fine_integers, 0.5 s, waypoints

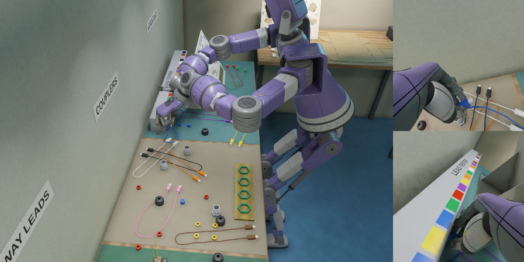R 573 -36 53, 12 -1 -99, 1 -100 1, 8, tips 13 35 124, 23 57 126, 5 57 125, -10 43 56. L 558 262 159, 0 0 -100, -91 -42 0, 8, tips 15 -35 124, 24 -58 125, 7 -58 126, -11 -43 56. Base. Camera 317 1341 966, 9 -79 -60, -99 -11 -1
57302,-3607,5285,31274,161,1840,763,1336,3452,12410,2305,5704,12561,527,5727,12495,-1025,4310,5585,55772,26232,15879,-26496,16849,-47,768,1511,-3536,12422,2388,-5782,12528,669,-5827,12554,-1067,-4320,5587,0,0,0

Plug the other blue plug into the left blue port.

58318,-3699,5485,31393,134,494,0,1825,6057,11310,2104,4195,11858,528,4526,11898,-1024,4317,5587,55815,26205,15808,-26500,16851,-35,0,1782,-5507,11714,2199,-4811,12180,584,-4870,12093,-1070,-4327,5589,-7,-12,0
